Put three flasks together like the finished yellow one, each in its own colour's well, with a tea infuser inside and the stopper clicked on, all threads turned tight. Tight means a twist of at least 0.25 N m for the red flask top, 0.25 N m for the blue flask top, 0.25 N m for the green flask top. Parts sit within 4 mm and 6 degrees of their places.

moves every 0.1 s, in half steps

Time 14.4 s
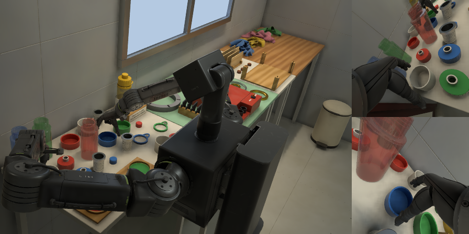C531 R457722570500600501404500529080t513489603i520589604m505590605r492533556l482533550e549656585 L414713495500600499515499401081t513511603i520411604m505410605r492466556l482467550e435649403

L506524539503520501500
L504512518
hold
hold
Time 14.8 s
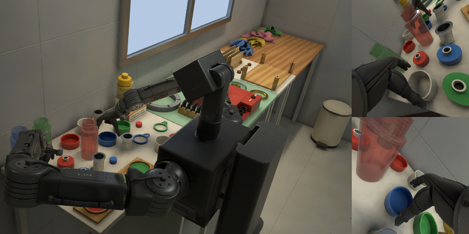C531 R457722570500600500404500529080t513489603i520589604m505590605r492533556l482533550e549656585 L415717501500600500506500400081t513511603i520411604m505410605r492466556l482467550e434652408

hold
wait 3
R503498497 L503496497
hold
hold
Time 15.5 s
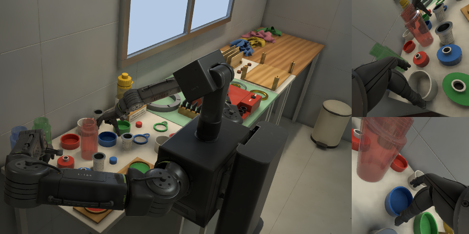C531 R457722570500600500404500529080t513489603i520589604m505590605r492533556l482533550e549656585 L415716500500600500506500400081t513511603i520411604m505410605r492466556l482467550e434652408

hold
R502502499
R501516497
R499530498499498498500
R499538498
